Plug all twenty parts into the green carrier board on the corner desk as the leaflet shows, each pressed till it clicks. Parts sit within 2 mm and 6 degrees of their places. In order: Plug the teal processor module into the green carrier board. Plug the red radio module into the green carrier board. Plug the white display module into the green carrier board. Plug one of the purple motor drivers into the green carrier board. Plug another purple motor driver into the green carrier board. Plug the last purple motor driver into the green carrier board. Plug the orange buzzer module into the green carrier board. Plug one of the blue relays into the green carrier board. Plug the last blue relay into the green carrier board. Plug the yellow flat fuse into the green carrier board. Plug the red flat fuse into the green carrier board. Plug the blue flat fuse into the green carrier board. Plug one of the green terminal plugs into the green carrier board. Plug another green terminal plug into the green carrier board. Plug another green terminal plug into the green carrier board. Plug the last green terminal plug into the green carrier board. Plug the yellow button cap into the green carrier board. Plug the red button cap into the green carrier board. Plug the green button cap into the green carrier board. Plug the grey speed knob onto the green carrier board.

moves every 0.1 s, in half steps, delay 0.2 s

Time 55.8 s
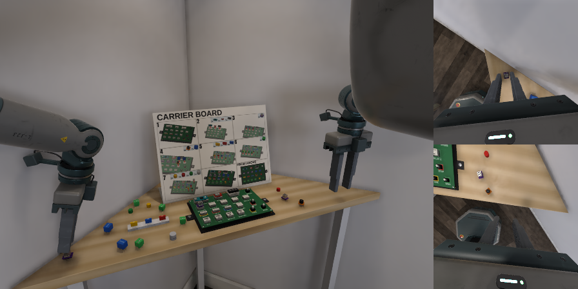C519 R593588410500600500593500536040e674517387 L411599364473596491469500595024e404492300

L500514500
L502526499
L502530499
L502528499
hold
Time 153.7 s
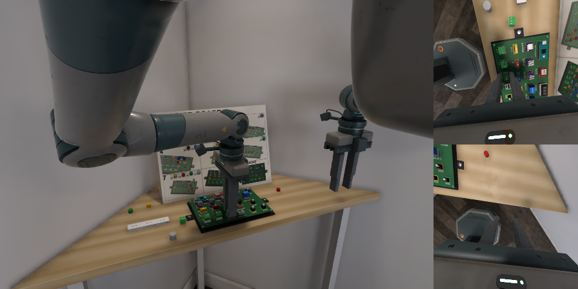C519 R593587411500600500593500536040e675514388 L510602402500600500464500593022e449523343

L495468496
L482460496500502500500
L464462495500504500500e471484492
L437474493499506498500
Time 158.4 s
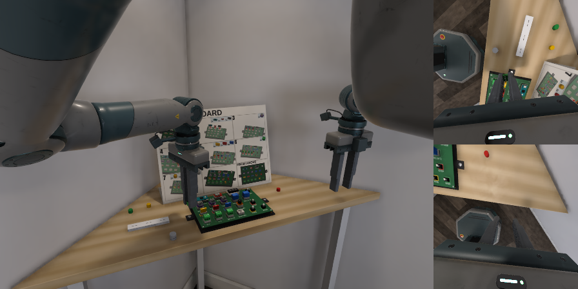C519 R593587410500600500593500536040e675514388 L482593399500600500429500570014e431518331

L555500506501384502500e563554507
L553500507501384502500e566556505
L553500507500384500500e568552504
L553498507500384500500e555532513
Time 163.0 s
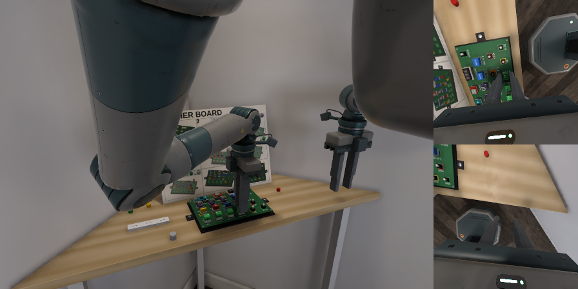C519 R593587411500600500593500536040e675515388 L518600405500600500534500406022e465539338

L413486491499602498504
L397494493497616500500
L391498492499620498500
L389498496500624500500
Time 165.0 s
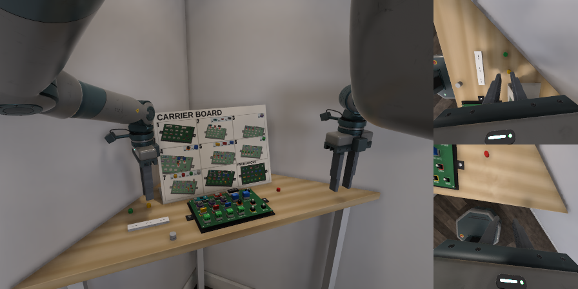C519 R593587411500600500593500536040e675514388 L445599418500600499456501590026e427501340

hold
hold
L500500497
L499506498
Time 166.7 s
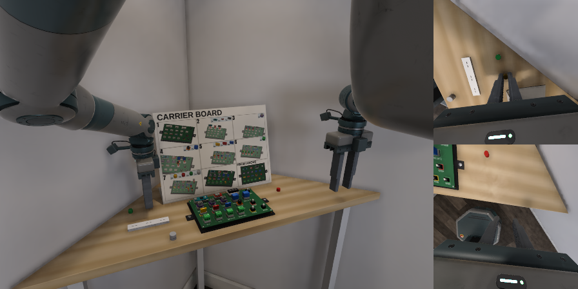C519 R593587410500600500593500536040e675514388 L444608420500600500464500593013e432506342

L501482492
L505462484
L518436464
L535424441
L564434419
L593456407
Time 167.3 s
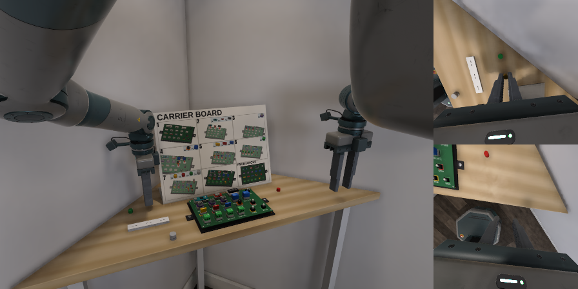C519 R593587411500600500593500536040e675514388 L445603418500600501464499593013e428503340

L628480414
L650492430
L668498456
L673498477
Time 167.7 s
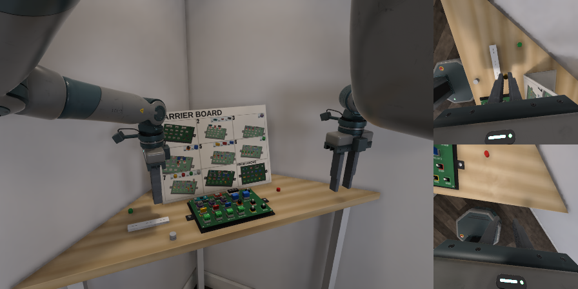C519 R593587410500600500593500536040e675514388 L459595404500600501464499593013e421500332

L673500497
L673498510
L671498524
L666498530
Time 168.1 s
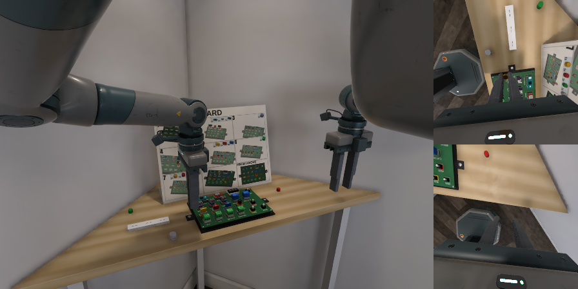C519 R593587411500600500593500536040e675515388 L487594399500600500464500593013e430506340

L649502535
L625508533
L590516527
L559520518
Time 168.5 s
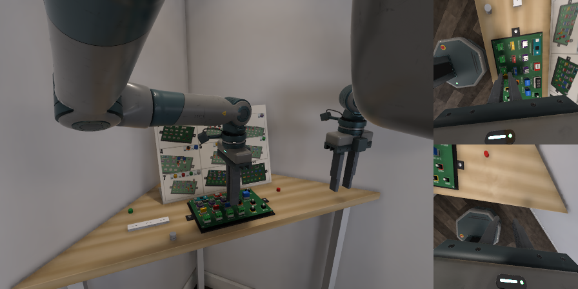C519 R593587411500600500593500536040e675514388 L515595404500600500464500593013e449511353

L530514510
L512506503
hold
hold
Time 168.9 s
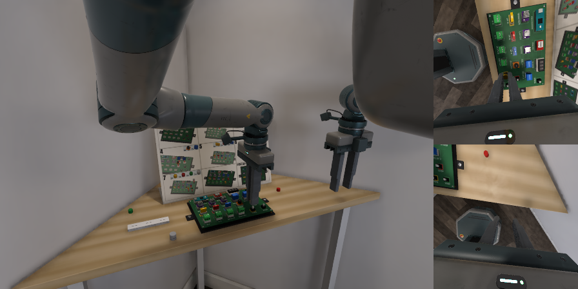C519 R593588411500600500593500536040e675515388 L527598409500600500464500593013e460514359

L500504497
L500512497
L500516497
L499516498
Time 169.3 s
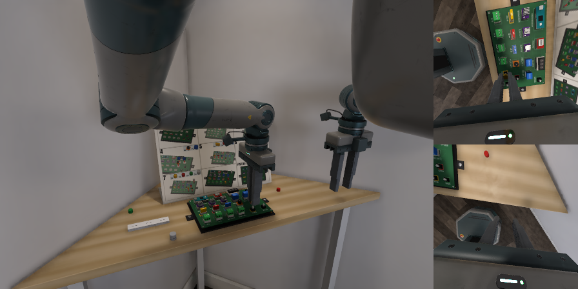C519 R593587411500600500593500536040e675515388 L528598409500600500464500593013e461514359

L498514497
L499512496
L499508496
hold
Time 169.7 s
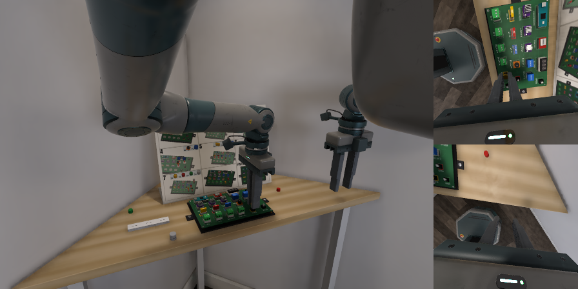C519 R593587411500600500593500536040e675515388 L528601409500600500464500593013e462515358

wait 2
L499502496
L499506496
L501510494
L500512493
hold
L500512493
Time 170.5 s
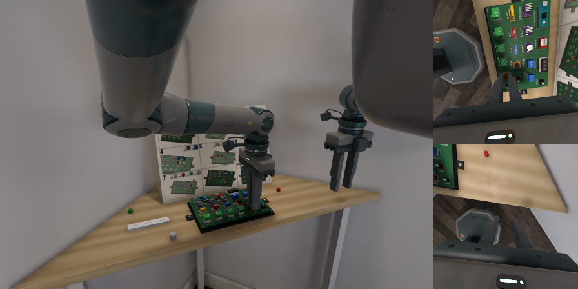C519 R593587410500600500593500536040e675514388 L528602409500600500464500593013e462516358

hold
hold
L501504494
L499498496499500498510
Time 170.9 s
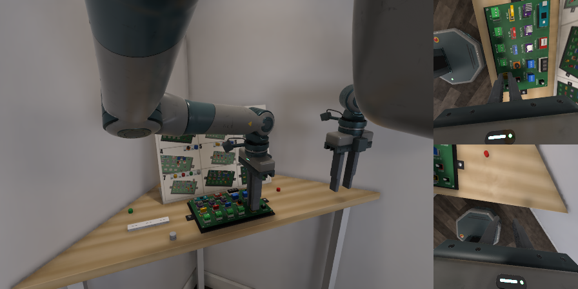C519 R593587410500600500593500536040e675515388 L528602409500600501464499593013e462516358

L500496497499500498508
hold
L500496497500500500500
hold
hold
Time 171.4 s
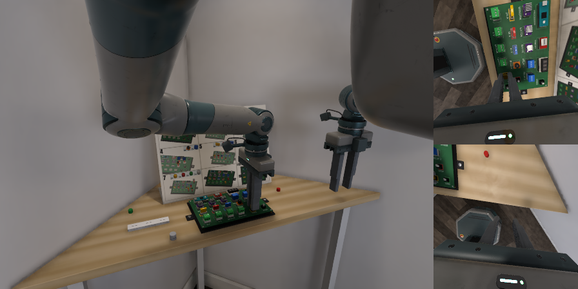C519 R593588411500600500593500536040e675515388 L528602409500600500464500593013e462516358

R499498498500500500493 L499494498
R491498504 L498482497
R479500516500500500493 L495462494500502500500
R459502536 L482436486500510500500
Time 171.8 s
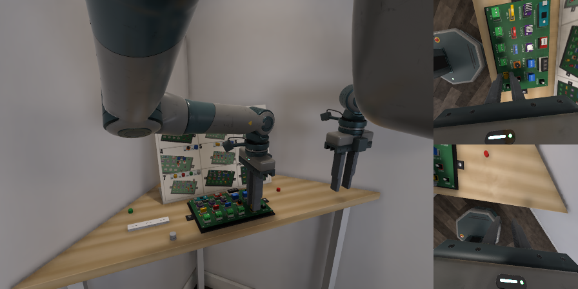C519 R593587411500600500593500536033e675514388 L528602409500600500464500593021e462516358

R439506556 L465420476500522500509
R415516577 L439430459500538500500
R399526591 L415452441500552500517
R390534600 L393478425498562501500
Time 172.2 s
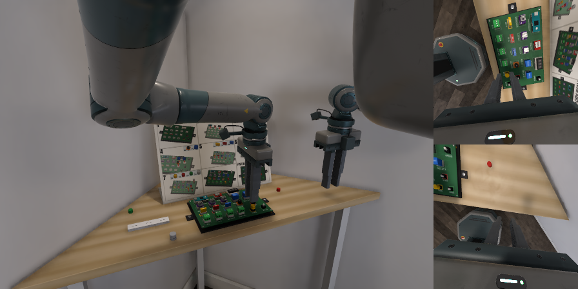C519 R586588417500600499593501536026e669517391 L525592406500600501471499596030e457511358

R390538603 L382490416498568501500
R398538594e371510542 L375496411498572501500
R413538581 L374498409497574500500
R437530560 L371498409497574500500
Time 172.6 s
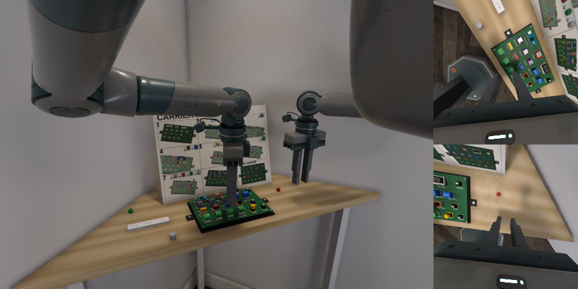C519 R568594434500600498593501536026e649521399 L508588395500600501507499600040e440504351

R459522538 L371498409498574501500
R478512521 L374498409498572501500
L374498409498572501500
L374500409498572501500e423444391
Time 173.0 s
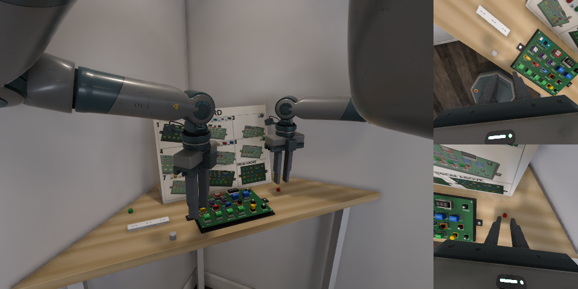C519 R557600444500600499593500536026e633522404 L486588380500600501548499588040e421497335

L377500413498572501500e431442392
L388498421500568500500
L407498433498560501500
L431498449498546501500
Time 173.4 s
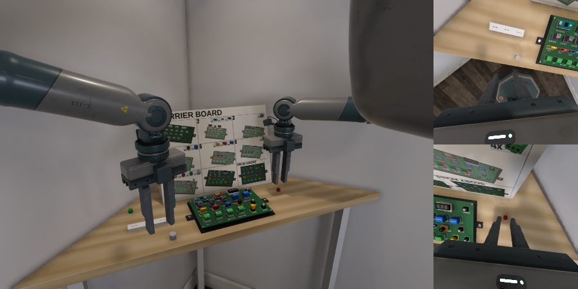C519 R557600445500600499593500536026e631522404 L465588365500600501580500560040e407488316

L455498466498532501500
L477498482
hold
hold
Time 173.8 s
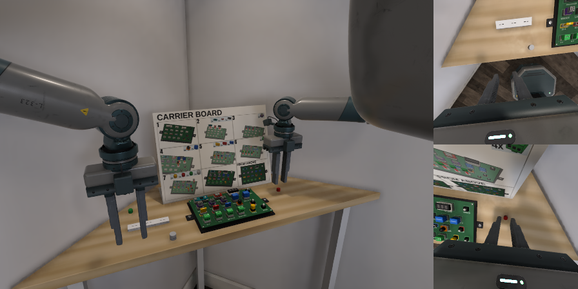C519 R557600445500600500593500536026e631522404 L453588357500600500593500537040e401482302

L500498497
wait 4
L503498500
hold
hold
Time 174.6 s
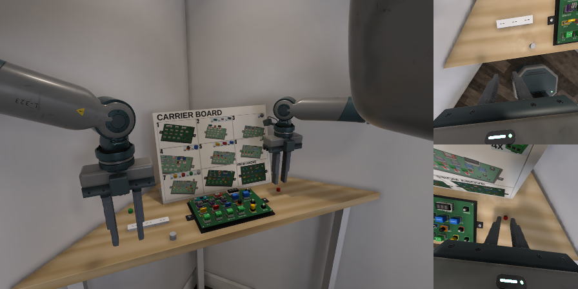C519 R557600445500600500593500536026e631522404 L452588356500600500593500536040e401481301

hold
R502502499
R502508499
R500522497
R500536497
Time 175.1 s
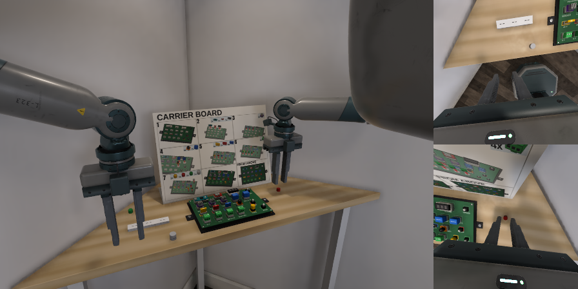C519 R557600445500600500593500536026e631523404 L452588356500600500593500536040e401481301

R502538499
R503532500
R503518500
hold
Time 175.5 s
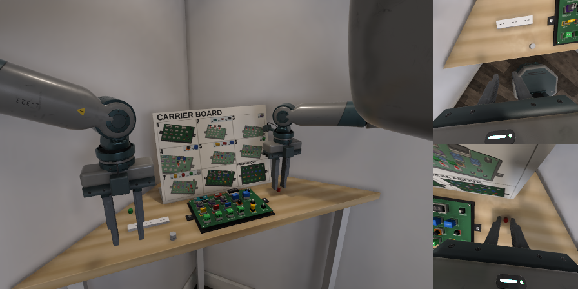C519 R556606445500600499593500536026e630524403 L452588356500600500593500536040e401481301

hold
R500498497500500500474
hold
hold
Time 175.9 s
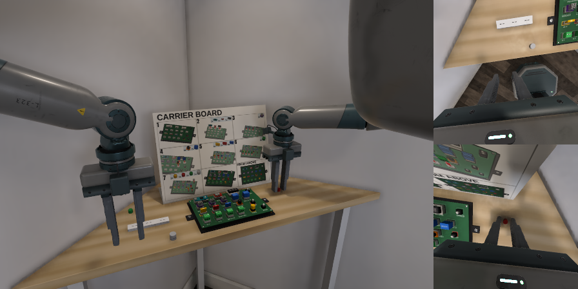C519 R557608445500600500593500536026e629525402 L453588356500600500593500536040e401481301

R502498499
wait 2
R499482496
R494462492
R480436480
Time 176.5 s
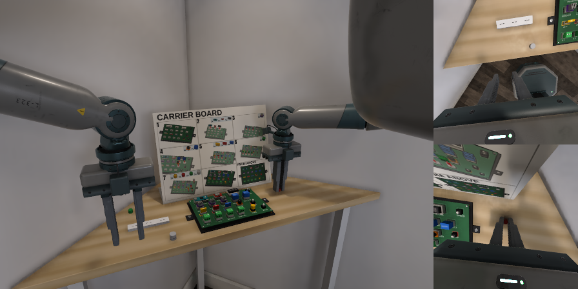C519 R557608445500600499593500536013e629525402 L453588356500600500593500536040e401481301

R466424465
R445434444
R429458429e455502504
R416482415
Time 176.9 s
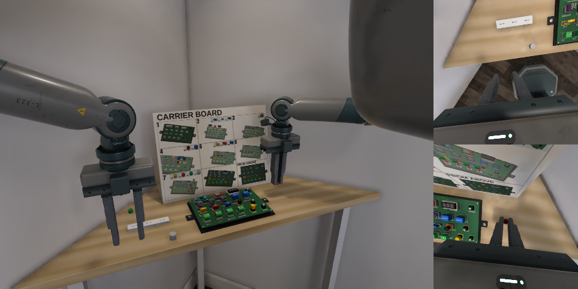C519 R553598441500600500593500536013e629524403 L453588356500600500593500536040e401481301

R411494415
R419502419
R430508430
R451516449
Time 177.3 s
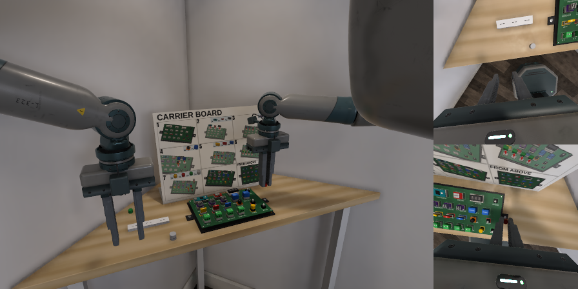C519 R539595428500600500593500536013e621525403 L452588356500600500593500536040e401481301

R468520467
R484516482
hold
hold
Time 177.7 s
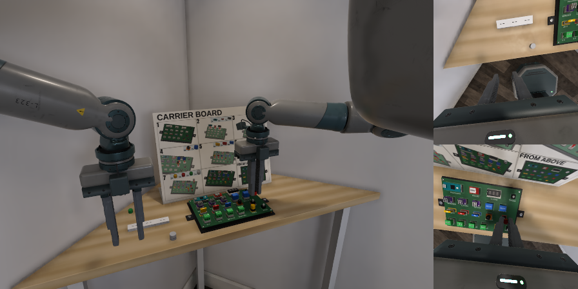C519 R530597419500600499593500536013e613529400 L452588356500600500593500536040e401481301

hold
hold
R502504499
R502510499
R502514499
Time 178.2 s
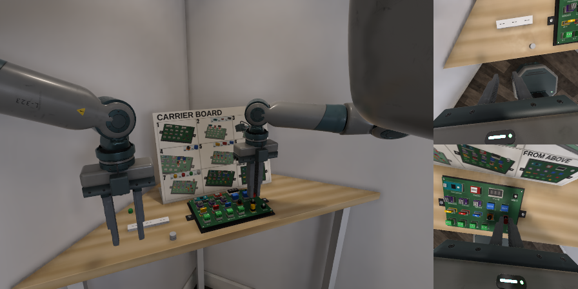C519 R529598419500600499593500536013e612530399 L452588356500600500593500536040e401481301

R502514499
R503514498
R503514498
hold
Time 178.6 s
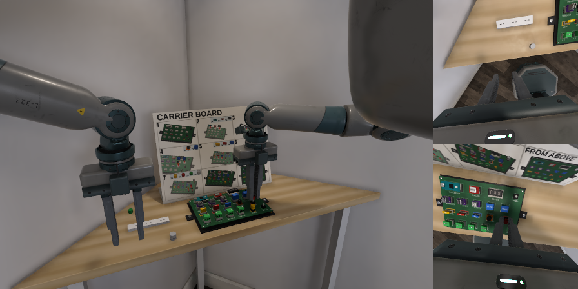C519 R529601419500600499593500536013e612530399 L452588356500600500593500536040e401481301

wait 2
R503504498
R503508498
R505512496
R505514496
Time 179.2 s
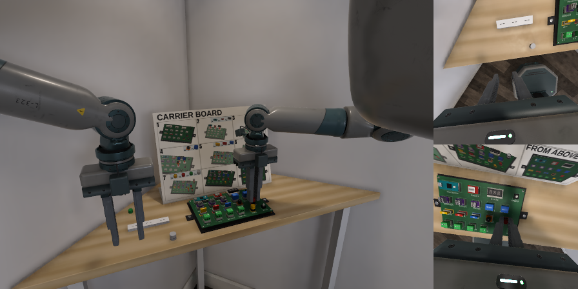C519 R529602419500600500593500536013e612531398 L452588356500600500593500536040e401481301

hold
hold
R505506496
R503498498499500498510
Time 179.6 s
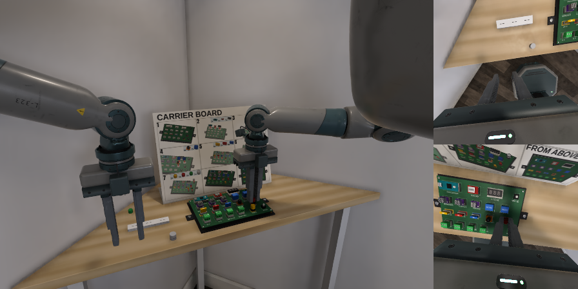C519 R529602419500600500593500536013e612531398 L452588356500600500593500536040e401481301

R503496498499500498508
hold
hold
R502492499 L502496499500500500493
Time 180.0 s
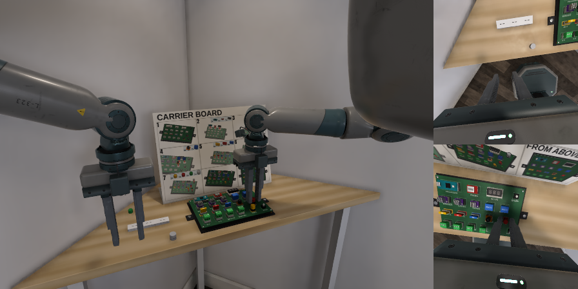C519 R529603419500600499593500536021e612531398 L452588356500600500593500536040e401481301

R503480500 L499498508500496500500
R507462500 L494498522501490502494
R520438497e523478520 L486500548501480502500
R541422494500500500510e541472524 L477502572503470500500
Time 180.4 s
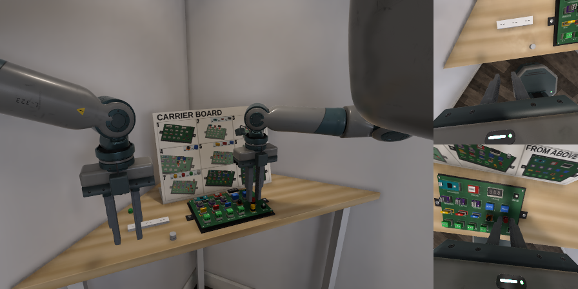C519 R529601419500600499593500536021e612531398 L452588357500600500593500537027e401481301

R572430489 L466510601503460500500
R599450485500500500518 L459518618504452502500
R626476481 L455524629502448503500
R640490480 L454528635504446505500e542526586
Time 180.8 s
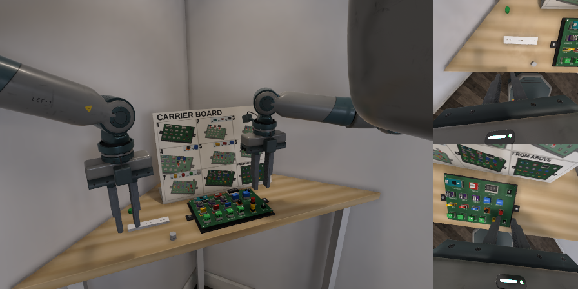C519 R537589418500600500593500536040e618527402 L447589370500600501585500553027e402482307

R649498478 L451528637504446505500e550528593
R650498477 L451530635505446504500e555530593
R650500477 L456530621505450504500
R648498476 L463530603505456504500
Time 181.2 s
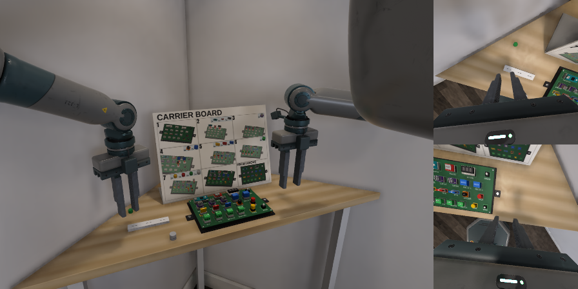C519 R560587415500600500593500536040e640525399 L439594392498600501564501577027e409486321

R633498480 L474526575502468503500
R614498482 L480518550502478503500
R582500486 L489508526502488503500
R554500489 L494504509
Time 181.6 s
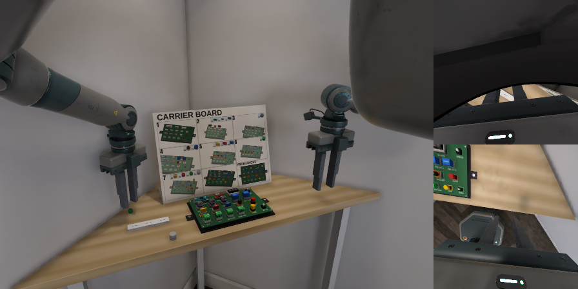C519 R583587412500600500593500536040e664520392 L433599409496600501544500590027e418491333

R528498494
L499500498
hold
hold
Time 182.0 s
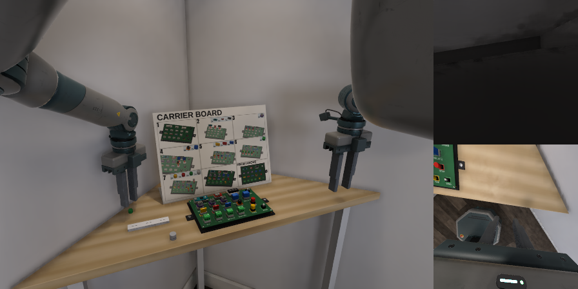C519 R593587410500600500593500536040e674515388 L432600412495600502540500591027e420493336

hold
R500498497
hold
R499498496
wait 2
L502502499
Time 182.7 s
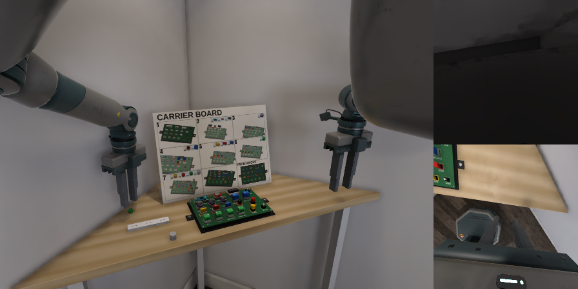C519 R593587410500600500593500536040e675515388 L432600412495600502541500591027e420493336

L500508500
L500522500
L500536500
L502540499
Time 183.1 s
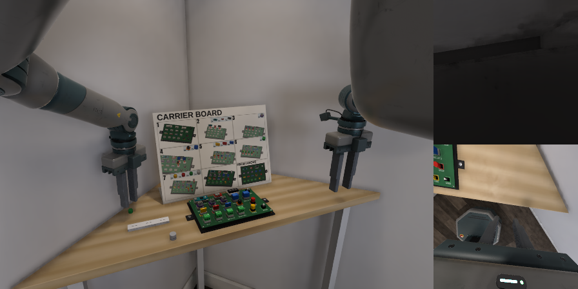C519 R593587410500600500593500536040e675515388 L432601412495600502540500591027e420493336

L500534497
hold
L500508497
hold
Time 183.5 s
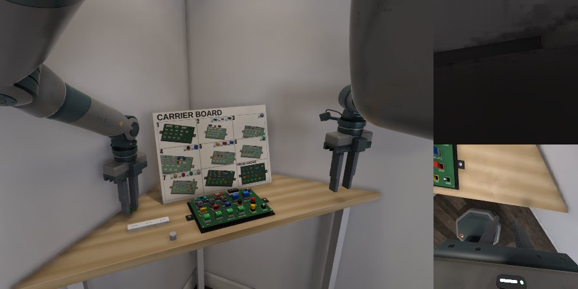C519 R593587410500600500593500536040e675515388 L432607412495600502540500591027e423497337

L500498500500500500474
hold
hold
L500498497
